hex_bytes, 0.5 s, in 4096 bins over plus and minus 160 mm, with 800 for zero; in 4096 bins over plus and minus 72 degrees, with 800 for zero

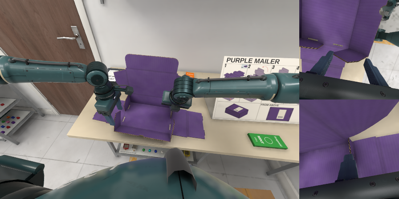R 107 425 368, 1 90 44, 98 7 -18, 0. L -145 414 309, 7 100 0, -20 1 -98, 74. Base. Head 11 46. Camera 504, 0 72 70, 100 0 0

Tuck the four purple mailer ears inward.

800800800800800800FF47D65D57F27F97F480153C800800800800800
